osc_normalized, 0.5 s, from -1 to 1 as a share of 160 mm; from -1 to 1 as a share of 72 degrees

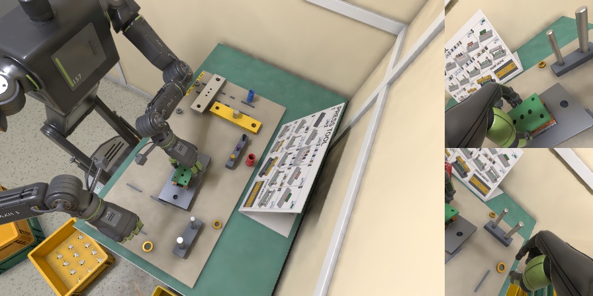R 461 -325 176, 0 0 -100, 100 9 0, 11, tips 15 28 125, 15 66 125, 6 43 74, -10 40 66, -22 39 59. L 486 -79 96, 1 -1 -100, -99 -11 -1, 52, tips 16 -13 125, 23 -80 125, 6 -81 125, -10 -43 56, -22 -42 51. Base. Camera 719 -380 972, -16 44 -88, 89 46 7

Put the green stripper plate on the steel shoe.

[0.000, 0.000, 0.000, 0.000, 0.000, 0.000, 0.77, 0.000, 0.000, 0.000, 0.000, 0.000, 0.000, 0.000, 0.000, 0.000, 0.000, 0.000, 0.000, 0.000, 0.000, 0.000, 0.002, 0.003, -0.017, 0.000, 0.000, 0.000, 0.22, -0.010, 0.002, -0.005, 0.000, 0.000, 0.000, 0.000, 0.000, 0.000, 0.000, 0.000, 0.000, 0.000, 0.000, 0.000, 0.000, 0.000, 0.000]
